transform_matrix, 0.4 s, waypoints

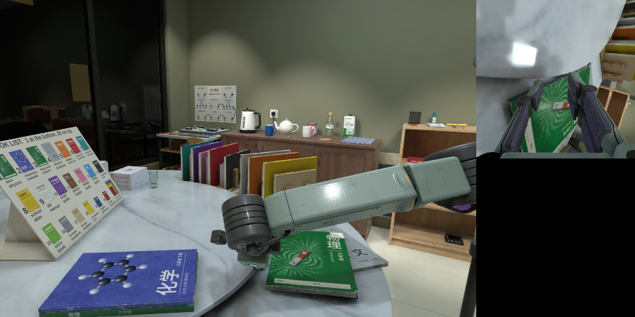R 830 -90 29, -35 -68 -64, -29 -57 76, 37. Base. Camera 1038 490 379, -25 -95 -21, -97 25 1
matrix: 0.889 -0.293 -0.353 0.830 -0.458 -0.575 -0.678 -0.090 -0.004 0.764 -0.645 0.029; gripper: 0.037
base: 0.000 0.000 0.000

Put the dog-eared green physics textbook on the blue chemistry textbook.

matrix: 0.897 -0.285 -0.337 0.826 -0.441 -0.579 -0.686 -0.086 0.000 0.764 -0.645 0.009
